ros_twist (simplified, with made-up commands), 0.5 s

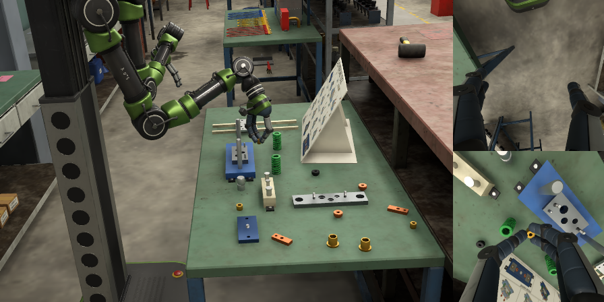R 528 -81 123, -2 0 -100, -75 66 1, 2, tips 0 -10 145, 12 9 146, -12 9 147. L 118 545 147, -1 5 -100, -95 30 2, 126, tips 0 75 145, 12 -74 147, -12 -74 147. Base. Camera 507 -1707 822, -5 91 -41, 100 3 -6

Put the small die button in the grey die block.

right_twist: {linear: {x: -0.119, y: 0.135, z: -0.076}, angular: {x: 0.04, y: 0.03, z: 0.81}}
right_gripper: {position: 0.000}
right_thumb: {thumb_x: 0.000, thumb_y: 0.000, thumb_z: 0.000}
right_index: {index_x: 0.000, index_y: 0.000, index_z: 0.000}
right_middle: {middle_x: 0.000, middle_y: 0.000, middle_z: 0.000}
left_twist: {linear: {x: 0.000, y: 0.000, z: 0.000}, angular: {x: 0.00, y: 0.00, z: 0.00}}
left_gripper: {position: 0.126}
left_thumb: {thumb_x: 0.000, thumb_y: 0.000, thumb_z: 0.000}
left_index: {index_x: 0.000, index_y: 0.000, index_z: 0.000}
left_middle: {middle_x: 0.000, middle_y: 0.000, middle_z: 0.000}
cmd_vel: {linear: {x: 0.000, y: 0.000}, angular: {z: 0.000}}
